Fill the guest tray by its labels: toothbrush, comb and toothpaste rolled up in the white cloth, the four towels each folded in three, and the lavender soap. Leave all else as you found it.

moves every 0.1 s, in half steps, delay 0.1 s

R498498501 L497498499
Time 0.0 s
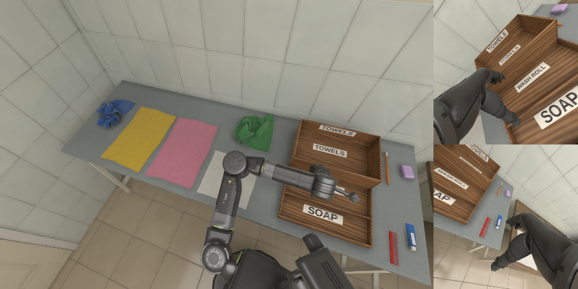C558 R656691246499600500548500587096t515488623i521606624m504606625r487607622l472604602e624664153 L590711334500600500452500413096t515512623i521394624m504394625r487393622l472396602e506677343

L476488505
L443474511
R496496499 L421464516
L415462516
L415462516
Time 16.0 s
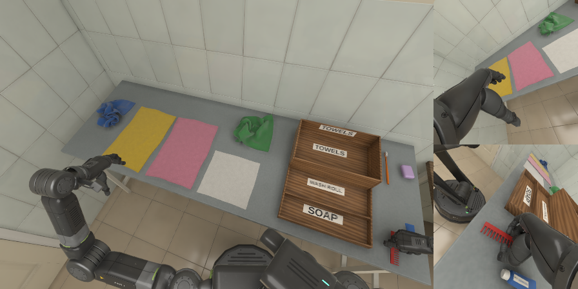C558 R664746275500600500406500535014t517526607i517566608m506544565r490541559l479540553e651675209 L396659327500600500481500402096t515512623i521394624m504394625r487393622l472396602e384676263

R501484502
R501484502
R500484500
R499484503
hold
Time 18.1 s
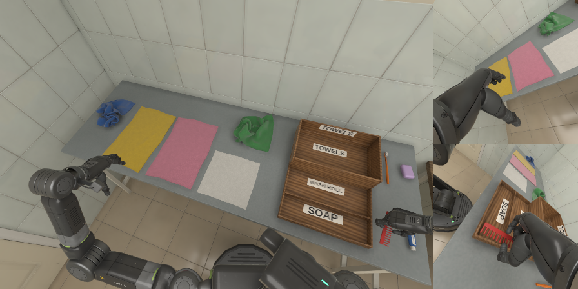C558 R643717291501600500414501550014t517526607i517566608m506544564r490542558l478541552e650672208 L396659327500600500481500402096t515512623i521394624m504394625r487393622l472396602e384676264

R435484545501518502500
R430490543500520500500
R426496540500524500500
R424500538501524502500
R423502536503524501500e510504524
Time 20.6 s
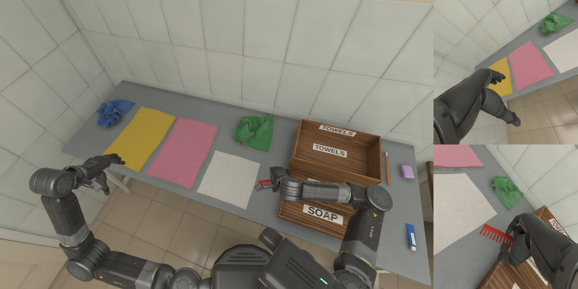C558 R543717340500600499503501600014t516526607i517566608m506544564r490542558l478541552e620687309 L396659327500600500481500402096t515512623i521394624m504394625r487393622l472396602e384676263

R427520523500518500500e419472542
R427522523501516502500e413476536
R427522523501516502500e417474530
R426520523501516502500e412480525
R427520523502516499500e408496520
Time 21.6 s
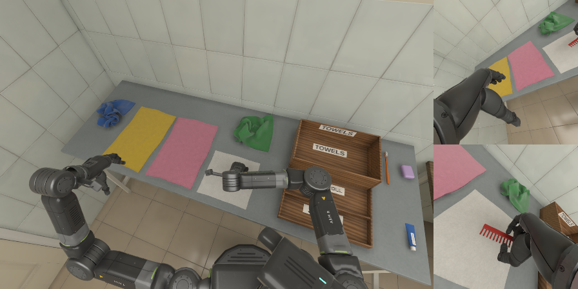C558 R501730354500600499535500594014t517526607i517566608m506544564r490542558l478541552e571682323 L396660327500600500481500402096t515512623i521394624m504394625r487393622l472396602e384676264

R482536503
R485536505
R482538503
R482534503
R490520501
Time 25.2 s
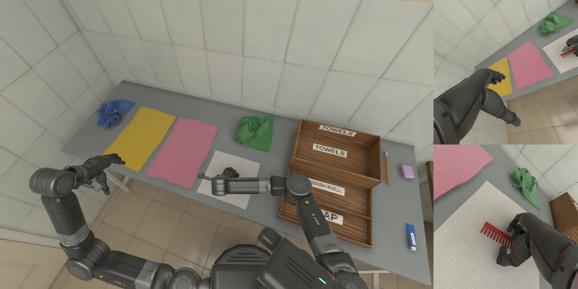C558 R495747356500600500542500591023t517520607i516574608m506544574r490540566l478540559e563692321 L396660327500600500481500402096t515512623i521394624m504394625r487393622l472396602e384676264

R501464497
R505464496
R519452492500494500500l501500500
R534440487500488500500
R544434486500486500500e553458509
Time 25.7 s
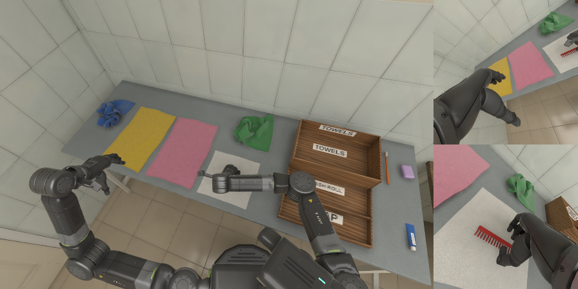C558 R498735354500600500538500593023t517520607i516574608m506544574r490540566l479539559e568687323 L396660327500600500481500402096t515512623i521394624m504394625r487393622l472396602e384676264

R542438487500488500500e548442506
R526460490500492500500e528456502
hold
R501498497
hold
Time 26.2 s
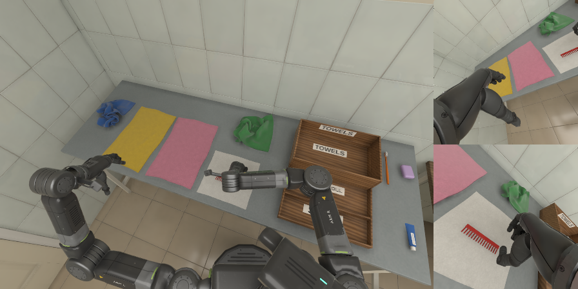C558 R504727353500600500532500595023t516520607i516574608m506544574r490540566l479539559e575678323 L396659327500600500481500402096t515512623i521394624m504394625r487393622l472396602e384675263

R508496498
R532490490500494500500
R559482480500488500500t500499499
R572478476500486500500
R574480475500484500500i500501500e582486487
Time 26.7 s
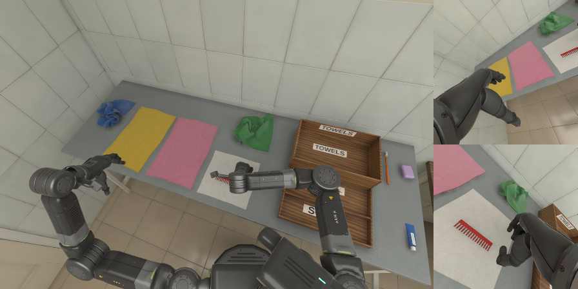C558 R514724350500600500525500597024t517520606i516574608m506544574r490540566l479539559e587678322 L396659327500600500481500402096t515512623i521394624m504394625r487393622l472396602e384675264

R574480475500484500500e584484482
R572480476500486500500
R572480476498486501500
R572478476498484501500t500499501i500501500
R574478477500484500500
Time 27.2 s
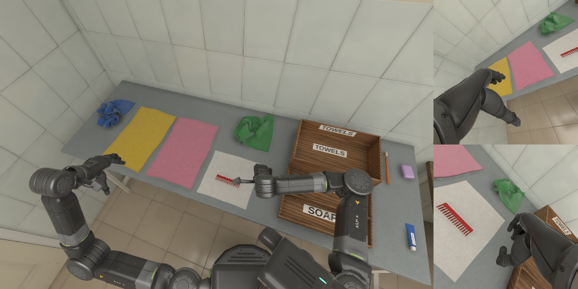C558 R531720344500600500513500599025t517519606i516575608m506544574r490540566l479539559e605675318 L396659327500600500481500402096t515512623i521394624m504394625r487393622l472396602e384676264

R574480475500486500500t500499500
R577488472500482500500e585492442
R582496466499478498500
R585498465499478498500
R587500463498478501500
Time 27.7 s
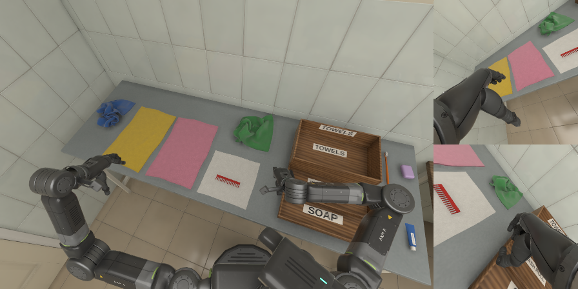C558 R554717336500600500494500600026t517518606i516575608m506544574r490540566l479539559e634675298 L396659327500600500481500402096t515512623i521394624m504394625r487393622l472396602e384676264

R585498463498478501500
R585498465500476500500
R585498465500476500500
R585500465500478500500
R585500465500478500500
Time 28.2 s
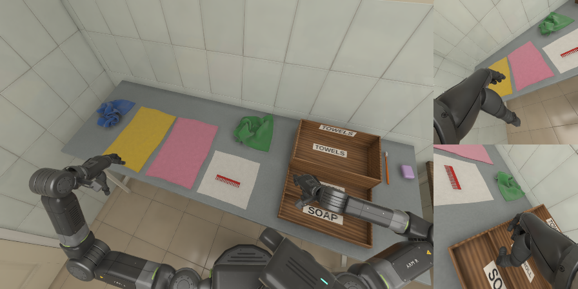C558 R574717327500600500475500597026t517518606i516575608m506544574r490540566l479539559e651677273 L396659327500600500481500402096t515512623i521394624m504394625r487393622l472396602e384676263

R585500465500476500500
R587498464500476500500
R586498467500478500500
R584500468500478500500
R584500468498476501500e492506408
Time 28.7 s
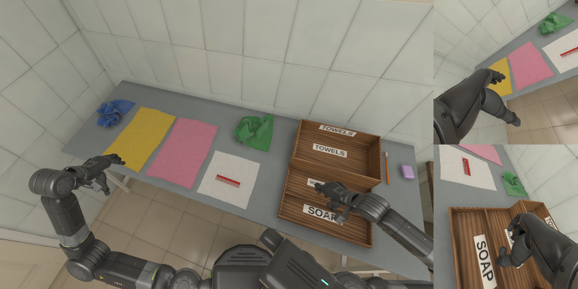C558 R599717317500600501453499588026t517518606i516575608m506544574r490540566l479539559e657676233 L396659327500600500481500402096t515512623i521394624m504394625r487393622l472396602e384676263

R586500467497476499500
R586500467499476498500
R585500465500476500500
R584500466500476500500
R584500468499476498500
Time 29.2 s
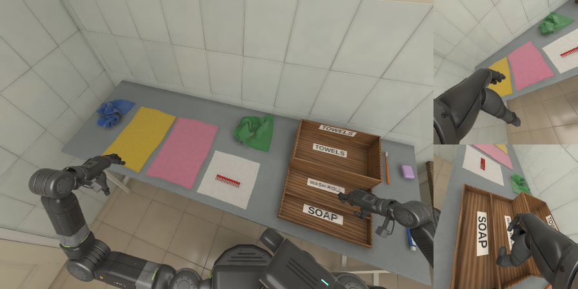C558 R621717308499600501435499576026t517518606i516575608m506544574r490540566l479539559e653678216 L396659327500600500481500402096t515512623i521394624m504394625r487393622l472396602e384676264

R586500467499476498500e492512481
R586500467497476499500
R585502469498478501500
R580508473500480500500
R574518475499482498500
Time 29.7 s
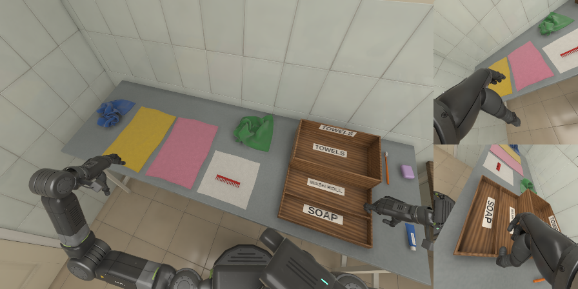C558 R642717300499600500422499563026t517518606i516575608m506544574r490540566l479539559e652680212 L396659327500600500481500402096t515512623i521394624m504394625r487393622l472396602e384676264

R571524478499482498500
R569524479499484498500
R571522478497484499500
R571522478497484499500
R571524478499484498500
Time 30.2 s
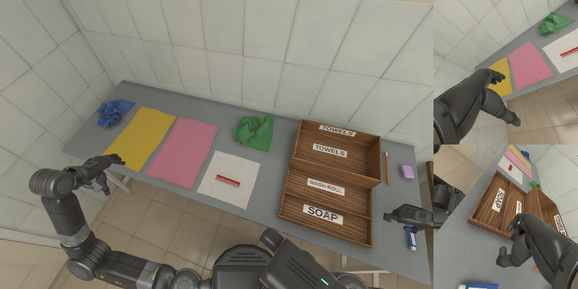C558 R663724292499600500413499549026t517518606i516575608m506544574r490540566l479539559e653679216 L396659327500600500481500402096t515512623i521394624m504394625r487393622l472396602e384676264

R571524478499484498500
R571522478499484498500
R565522480499486498500
R548526485499490498500
R529532493
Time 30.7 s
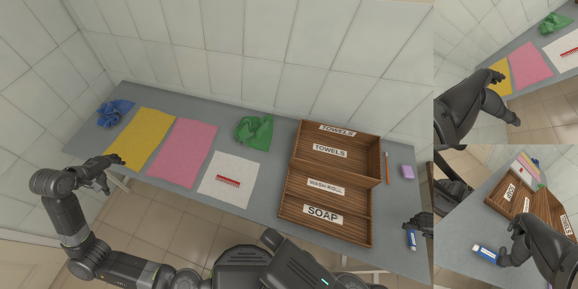C558 R679730287500600501407499538026t517518606i516575608m506544574r490540566l479539559e655679222 L396659327500600500481500402096t515512623i521394624m504394625r487393622l472396602e384676264

R520534496
R517532495
R519532492
R519530494
R512520498
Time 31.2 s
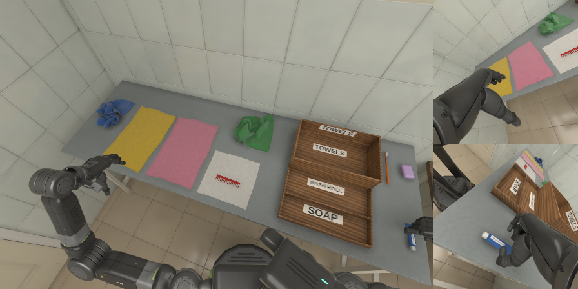C558 R685739285500600500407500537026t517518606i516575608m506544574r490540566l479539559e656679227 L396659327500600500481500402096t515512623i521394624m504394625r487393622l472396602e384676264

hold
hold
hold
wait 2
R495498504
hold
